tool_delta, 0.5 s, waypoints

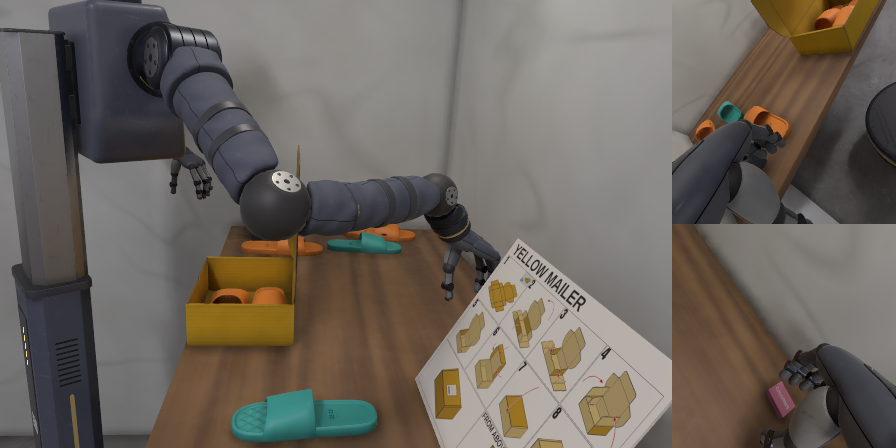R 258 400 977, 0 100 0, 88 0 48, 60, tips 15 10 124, 21 84 125, 4 85 125, -12 85 122, -27 87 109. L -414 377 1582, 0 100 0, -89 0 47, 88, tips 16 5 125, 21 -98 125, 4 -98 125, -12 -98 122, -27 -97 106. Base. Camera 529, 1 28 96, 100 -4 0

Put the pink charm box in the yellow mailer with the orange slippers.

R455551520500500559501t500500500i500501500m500500500r499500500l500501500 L500500500500500500501t500500500i500500500m500500500r500500500l500498499 B500500500
